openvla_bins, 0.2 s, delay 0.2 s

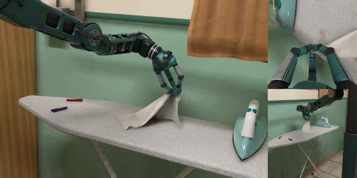R 164 4 1192, 43 89 12, -78 30 55, 1, tips 0 -8 154, 7 4 152, -9 5 152. Camera 1321, 6 -96 -26

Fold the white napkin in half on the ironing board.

135 139 106 127 127 130 65 128 128 128 128 128 128 128 128 128
